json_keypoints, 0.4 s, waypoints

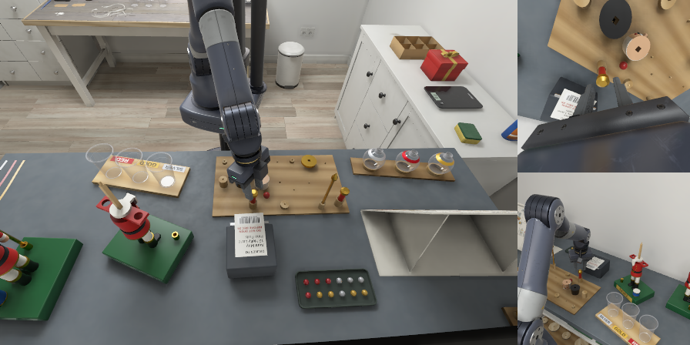R 476 289 101, 5 16 -99, -94 35 1, 36. Base. Camera 839 378 667, -59 -13 -79, -25 97 3
{"arm": {"points": [469.6, 270.3, 219.0, 502.3, 279.4, 100.5, 449.8, 299.3, 100.9]}, "base": [0.0, 0.0, 0.000]}

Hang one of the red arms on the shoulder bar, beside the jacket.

{"arm": {"points": [469.9, 270.6, 209.4, 502.7, 279.7, 90.9, 450.1, 299.6, 91.2]}}
